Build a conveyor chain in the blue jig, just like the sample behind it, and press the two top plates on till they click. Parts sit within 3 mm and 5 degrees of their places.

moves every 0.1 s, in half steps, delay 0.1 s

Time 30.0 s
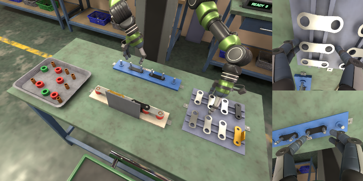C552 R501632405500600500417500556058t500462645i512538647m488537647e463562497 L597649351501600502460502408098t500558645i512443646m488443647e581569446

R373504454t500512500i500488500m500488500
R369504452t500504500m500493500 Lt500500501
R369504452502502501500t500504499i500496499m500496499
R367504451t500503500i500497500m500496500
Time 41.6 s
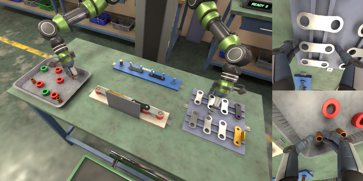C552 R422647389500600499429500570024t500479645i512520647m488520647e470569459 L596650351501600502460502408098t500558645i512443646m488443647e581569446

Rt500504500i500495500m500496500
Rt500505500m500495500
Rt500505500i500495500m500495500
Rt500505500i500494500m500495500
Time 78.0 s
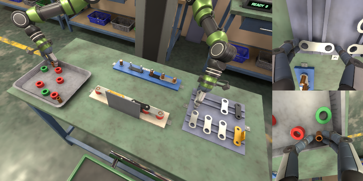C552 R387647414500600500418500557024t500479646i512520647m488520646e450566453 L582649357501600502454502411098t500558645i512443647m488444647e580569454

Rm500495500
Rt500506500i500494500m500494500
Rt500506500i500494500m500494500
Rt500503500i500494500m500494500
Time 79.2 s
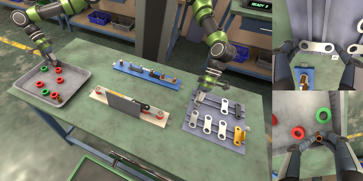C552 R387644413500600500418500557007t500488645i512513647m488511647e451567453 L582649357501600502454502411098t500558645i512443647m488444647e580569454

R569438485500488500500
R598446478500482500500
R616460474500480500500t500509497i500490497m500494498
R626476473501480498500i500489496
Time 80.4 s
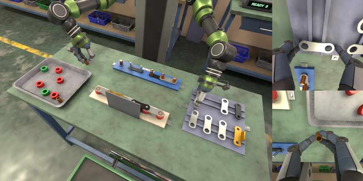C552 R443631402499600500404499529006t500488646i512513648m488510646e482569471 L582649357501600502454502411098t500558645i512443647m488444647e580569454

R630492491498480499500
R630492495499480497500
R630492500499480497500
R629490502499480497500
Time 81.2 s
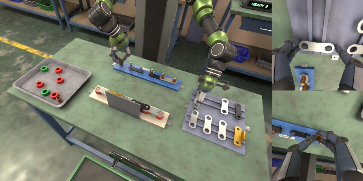C552 R488629402499600500400499505006t500488646i512513648m488510646e476566488 L582649357501600502454502411098t500558645i512443647m488444647e580569454

R627492505499480497500
R612492504499482497500
R589494503501486498500
R555496503
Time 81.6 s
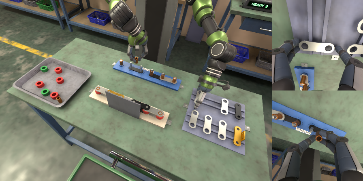C552 R510627403500600500400500493006t500488646i512513647m488510647e466567484 L582649357501600502454502411098t500558645i512443647m488444647e580569454

hold
hold
hold
R500498500498500499500
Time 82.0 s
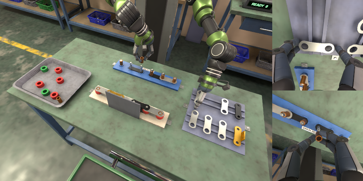C552 R513627403500600501400500492006t500488646i512513647m488510647e465567482 L582649357501600502454502411098t500558645i512443647m488444647e580569454

hold
R500502500
R499520502
R496538503
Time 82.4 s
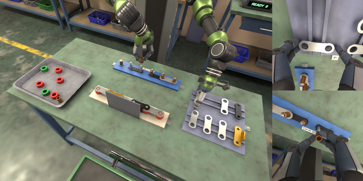C552 R513628403500600500400500492006t500488646i512513647m488510647e465567482 L582649357501600502454502411098t500558645i512443647m488444647e580569454

R496540503
R497528501
R499518502
R501516503
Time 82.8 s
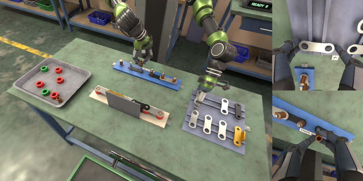C552 R513633403500600500400500492006t500488646i512513647m488510647e466567482 L582649357501600502454502411098t500558645i512443647m488444647e580569454

R501524503
R501534503
R501542503
R501544503
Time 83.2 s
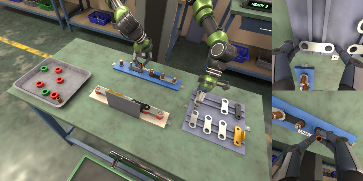C552 R513638403500600500400500492006t500488646i512513647m488510647e466567482 L582649357501600502454502411098t500558645i512443647m488444647e580569454

R501534503
R499520502t500507497i500490496m500496498
R499508502
hold
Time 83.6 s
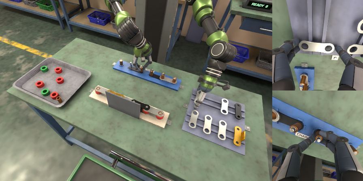C552 R513644403500600500400500492007t500487646i512513647m488510646e466567480 L582649357501600502454502411098t500558645i512443647m488444647e580569454

Ri500491497m500496499
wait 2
Rt500504499i500495499m500498500 Lt500494501i500508500m500508500
R500500500t500499500i500499500m500500499 Li500510500m500510500
R500498500t500498500i500501500m500501500 Lt500494500i500504500m500505500
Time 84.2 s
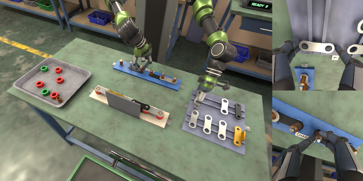C552 R513644403500600500400500492007t500487646i512513647m488511647e466567481 L582649357501600502454502411093t500556645i512446647m488447647e580569454

R500496500t500497500i500503500m500503500 Lt500499500i500499500m500499500
R499482502t500497500i500504500m500504500 Lt500495500i500502500m500502500
R497464501t500493500i500507500m500508500 Lt500491500i500507500m500506500
R481440492500506500500i500505499m500507500 Lt500489500i500509500m500509500
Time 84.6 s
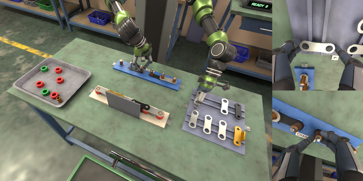C552 R513642403500600500400500492014t500483646i512516648m488514647e466567481 L582649357501600502454502411090t500554645i512448647m488448647e580569454

R462428482500512500500t500496499 Lt500490501
R432436465500522500500 Lt500489500i500510500m500510500
R407456454500528500500
R391478445500534500500 L499496502
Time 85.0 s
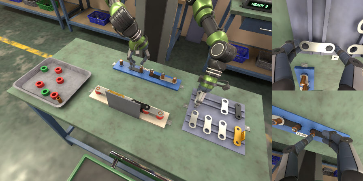C552 R505631399501600500400501500024t500479645i512520647m488520647e468567483 L582649357501600502454502411087t500553645i512448647m488449646e580569454

R386492442499534502500 L499490502
R384502441501536503500 L495478504498502499500
R384506441501536503500 L488464509498506499500
R384508441499536502500 L476454519500518500500
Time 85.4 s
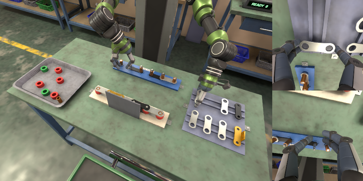C552 R486630389501600500402501520024t500479645i512520647m488520647e474568480 L582647357501600502454502411087t500553645i512448647m488449646e580569455

R384508441499534502500 L464452528500530500500
R384508441499534502500 L453456536500540500500
R384506441501536503500 L445462538500544500500
R384506441499536502500 L440470543500544500500
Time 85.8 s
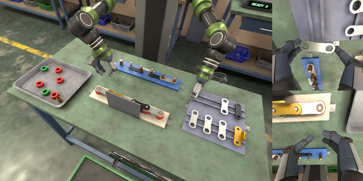C552 R466631378501600500408501540024t500479645i512520647m488520647e475569469 L576640362502600501439502421087t500553645i512448647m488449646e581568459

R384506441499536502500 L438476544499544502500
R384506441499534502500 L438482546501544503500
R386506442499534502500 L438484546501544503500
R386506442499534502500 L438484546502544501500
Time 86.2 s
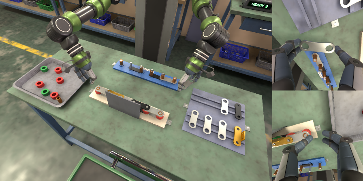C552 R446633368501600500419501559024t500479645i512520647m488520647e471569457 L565636369502600500420502440087t500553645i512448647m488449646e583567464

R386506442499536502500 L437486545500544500500
R387508443499536502500 L437486545500544500500
R391512445499534502500 L437488545499544502500
R409518453499528502500 L438486546501544503500
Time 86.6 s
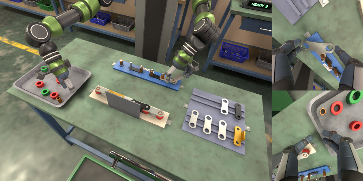C552 R427634357501600500433501574024t500479645i512520647m488520647e462567444 L554633376503600500407502463087t500553645i512448647m488449646e587566467

R431522465499520502500 L438486546501544503500
R460516481 L438486546502544501500
R481508492 L438486546502544501500
L439486544502544501500
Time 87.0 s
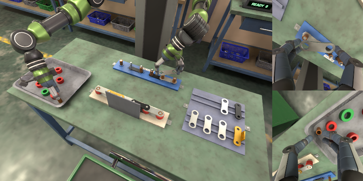C552 R415638351500600500442500581024t500479645i512520647m488520647e454564435 L543631384502600500401502489087t500553645i512448647m488449646e591566466

L439486544502544501500
L438488544499544502500
L437488545499544502500
L437492545501544503500
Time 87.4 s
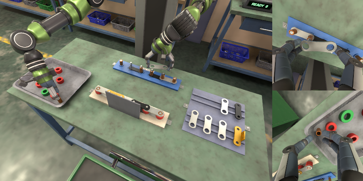C552 R415638351500600499442500581024t500479645i512520647m488520647e454563434 L530629392502600499402502518084t500551645i512449646m488451646e595567461

L439494544502542501500
L447504539502536501500
L458510532502526501500
L475510521502516501500
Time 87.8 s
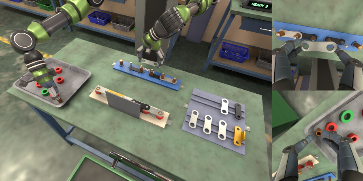C552 R415638351500600499442500581024t500479645i512520647m488520647e454563434 L521629398502600499408502538084t500551645i512449646m488451646e595567457

hold
L498500504
hold
hold
R504506502500512500500 L504516505493504496500
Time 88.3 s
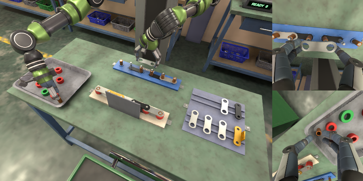C552 R415638351500600499442500581024t500479645i512520647m488520647e454563434 L519630400501600499410501543084t500551645i512449646m488451646e594568455

R505516503502522501500 L506530506489510492500
R505526503502530501500 L506540506
R504532505500528500500 L505536503
R503534504500520500500 L504534502
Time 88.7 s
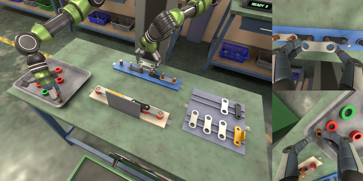C552 R415641351500600500452500588024t500479645i512520647m488520647e455564435 L520635400505600495412507546084t500551645i512449646m488451646e595568454

R503532504 L502530501
R501520503 L502524501498500499500
R501510503 L502518501
L501514503
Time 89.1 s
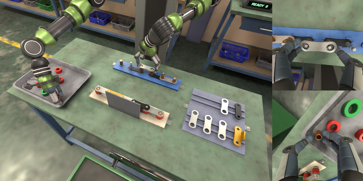C552 R415646351500600500458500591024t500479645i512520647m488520647e455564435 L520640400505600494412507546084t500551645i512449646m488451646e594568454

Rt500500501 L501514503
L501516503
L502518501
L502522501
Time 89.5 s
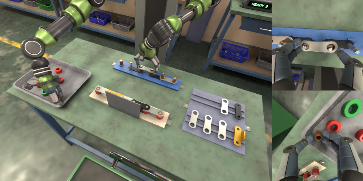C552 R415646351500600500458500591024t500479646i512520647m488520647e455564435 L520643400506600494412508546080t500548645i512450646m488453646e594568453

L500522500t500493500i500511500m500510500
L500520500t500495500i500509500m500507500
L500514500t500498500i500507500m500505500
Lt500499501i500505500m500504500
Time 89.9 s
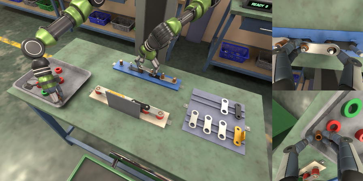C552 R415646351500600500458500591023t500479646i512520647m488520647e455564435 L520646400505600494412507547075t500545645i512452646m488454646e593568453

Rt500499500 L500510500t500500501m500503500
Lt500501501i500504500
Li500503500m500502500
hold
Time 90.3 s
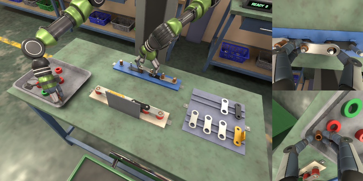C552 R415646351500600500458500591023t500480646i512520647m488520647e455564435 L520646400504600495412506547076t500545645i512452646m488453646e593568453

Lt500502501
Rt500498500 Lm500502500
hold
R498500499 Li500503500
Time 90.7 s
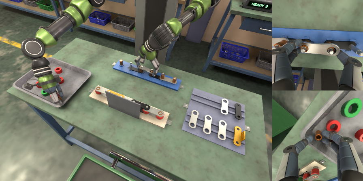C552 R415646351500600500458500591023t500479645i512520647m488520647e455564435 L520646400504600495412506547076t500546645i512452646m488453646e593568453

hold
hold
R500498500
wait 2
Lt500501500i500501500m500501500
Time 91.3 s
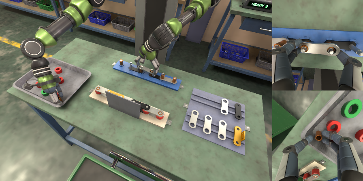C552 R415646351500600500458500591024t500479645i512520647m488520647e454564435 L520646400504600495412506547076t500546645i512452646m488453646e593568453

Lt500499500i500501500m500501500
Rt500499501 Lt500502500i500498500m500498500
Lt500503500i500497500m500497500
Lt500505500i500496500m500496500
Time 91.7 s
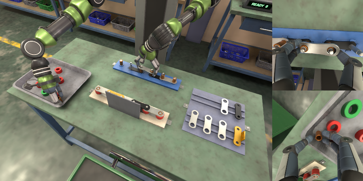C552 R415646351500600500458500591024t500479646i512520647m488520647e454564435 L520646400504600495412506547078t500545644i512450646m488451646e593568453

Lt500512501i500492500m500492500
Lt500516501i500492500m500492500
Rt500499500 Lt500517501i500496500m500495500
Lt500515500
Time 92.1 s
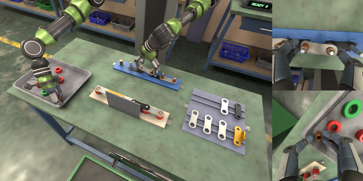C552 R415646351500600500458500591024t500479646i512520647m488520647e454564435 L519646400504600495412506547093t500553645i512442647m488444646e593568453

Lt500511499i500501500
hold
L503508504498500495500t500503500
L503508504t500501500
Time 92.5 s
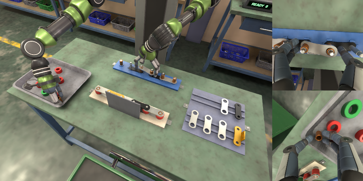C552 R415646351500600500458500591024t500479646i512520647m488520647e454564435 L519646400503600495412505547105t500565645i512443646m488443646e593568453

Lt500499501
Rt500499500 Lt500497501
Lt500496501
L503502504500498496500t500495501
L502492501502496496500t500494501
L500482500504494497500t500493501
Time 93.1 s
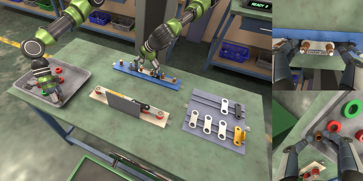C552 R415646351500600500458500591024t500479646i512520647m488520647e454564435 L519646400503600495411505546104t500564645i512443646m488443646e593568453

L499474497504492500500t500494501
L498474499504492502500t500498500
hold
hold
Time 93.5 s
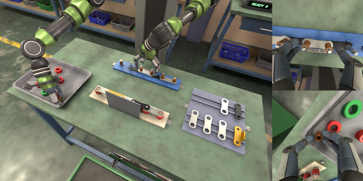C552 R415646351500600500458500591024t500478646i512520647m488520647e454564435 L519643400504600498410504543097t500557646i512443646m488443646e593568453

hold
Lt500501500
Rt500501500
Rt500505500i500495500m500495500 L502498501
hold
Rt500505500i500495500m500495500 L502496501
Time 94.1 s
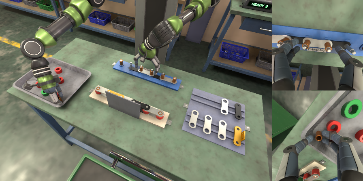C552 R415646351500600500458500591020t500481646i512519647m488518647e454564435 L519642400504600499409504542098t500558646i512443646m488443646e593568453

Rt500505500i500495500m500495500
Rt500505500i500495500m500495500 L503488499500498500500
Rt500505500i500495500m500495500 L507474495500496500500
Rt500500499i500499500m500495500 L515462481500488500500
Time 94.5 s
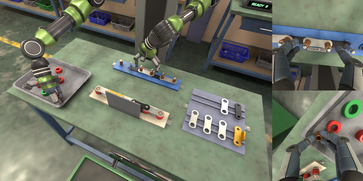C552 R415646351500600500458500591010t500486646i512514647m488513647e454564435 L519641400504600499409504541098t500558646i512443646m488443646e593568453

Rt500502499i500498499m500498499 L529458463500476500500
Rt500506497i500495498m500496498 L539464449500466500500
Rt500510496i500493497m500495497 L545476438500458500500
R504486505t500508497i500494498m500496498 L548488433500456500500
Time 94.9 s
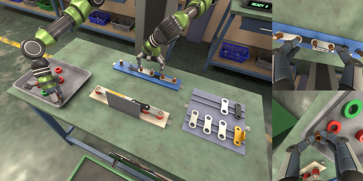C552 R415646351500600500458500591008t500486645i512513647m488511647e454564435 L524634393503600499404503528098t500558646i512443646m488443646e593568455

R508466507 L550498429500456500500
R526446519500496500500 L553502428500456500500
R555434537500492500500 L553506428500456500500
R583438557500490500500 L552506430497456501500
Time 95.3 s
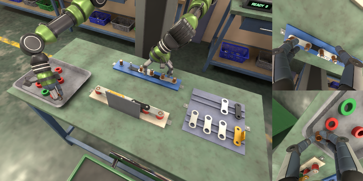C552 R417641353500600500457500590007t500487645i512513647m488511646e456565437 L532634381503600501400503502098t500558646i512443646m488443646e590568456

R602452572500488500500t500507498i500493497m500495498 L552508430497454501500
R611470576500486500500t500508497i500492497m500494498 L552508430498454499500
R616482579501486498500t500509497i500491497 L552508430498454499500
R616488579501486498500 L548506428498456499500
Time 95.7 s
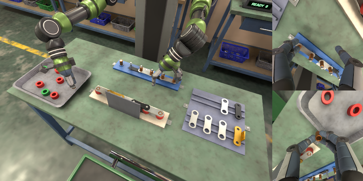C552 R437633366499600500450500586007t500487645i512513647m488511646e470569456 L542635367502600502404503471098t500558646i512443646m488443646e585569452

R615490581501486498500 L550508429498456499500
R615490581501486498500 L548508428498456499500
R615490581501486498500 L550508429498456499500
R615490581498486499500 L550508429498456499500
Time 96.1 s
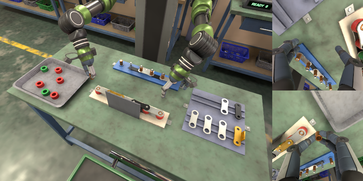C552 R454631378500600500444499583007t500488645i512513647m488511646e477569470 L550637356502600502414503450098t500558646i512443646m488443646e583569448

R614490580498486499500 L552506430497456501500
R614490580498486499500 L550506429497456501500
R614490580501486498500 L549508431498456499500
R614490580501486498500 L549508431500456500500
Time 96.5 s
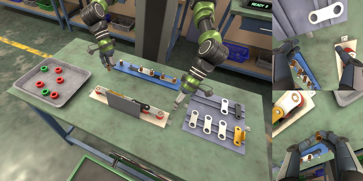C552 R474629392499600500437500578007t500488645i512513647m488511646e479566488 L558638343501600502430502429098t500558646i512443646m488443646e582569441

R612490579501486498500 L550506429498456499500
R604490572499488497500 L544506435498458499500
R590492565499490497500 L539504446498464499500
R564494546499492497500 L527504462498476499500
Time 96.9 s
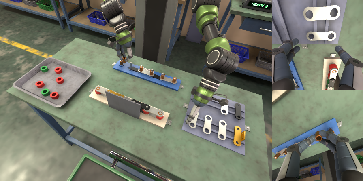C552 R492628405500600500431500572007t500488645i512513647m488511646e468561501 L567640332500600502450502413098t500558646i512443646m488443646e581569432

R536496526 L516500479498486499500
L506500494
hold
hold
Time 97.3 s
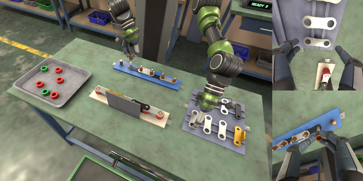C552 R498627409500600500429500570007t500488645i512513647m488511646e460559503 L569640328501600502458502409098t500558646i512443646m488443646e581568428

hold
R501518503 L498522504
R500534504 L496542503
R500536504t500508497i500490496m500493497 L496552503
R498526504 L497542501
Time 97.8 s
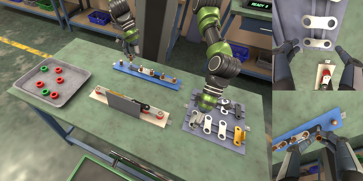C552 R499630409501600500429500570007t500488645i512513647m488511646e460559503 L569643328501600502458502409098t500558646i512443646m488443646e581568427

R499516502 L499526502
R501516503 L501512503
R501524503
R503536504
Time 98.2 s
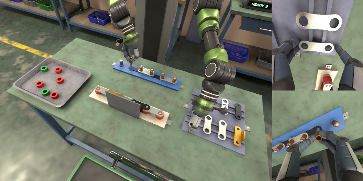C552 R498634409501600500429500570007t500488645i512513647m488510646e460559502 L569649328501600501458502409098t500558646i512443646m488443646e581568425

R502542501
R502544501
R502532501
R501520503
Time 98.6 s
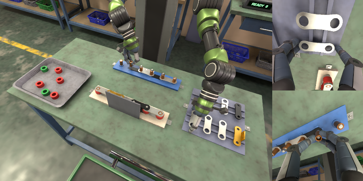C552 R499641410500600500429500570007t500488645i512513647m488510646e461560501 L569649328501600501458502409098t500558646i512443646m488443646e581568425

R501508503
hold
hold
hold
